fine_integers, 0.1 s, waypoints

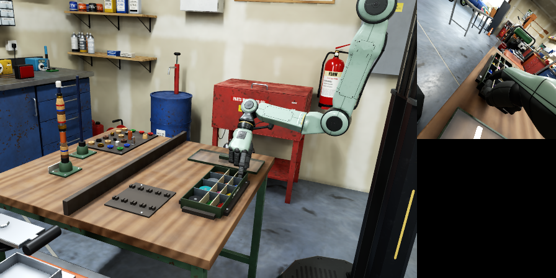R 472 19 23, 1 5 -100, 20 98 5, 0, tips 42 93 113, 37 134 144, 7 48 77, -14 45 71. Base. Camera 396 1270 562, 16 -93 -32, -98 -19 5
47173,1885,2278,3106,31246,782,0,4179,9282,11324,3746,13355,14436,707,4800,7742,-1350,4531,7078,0,0,0

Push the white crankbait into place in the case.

47559,1999,2392,2463,31241,781,0,4175,9305,11350,3744,13126,14542,706,4802,7735,-1364,4500,7172,-2,0,1
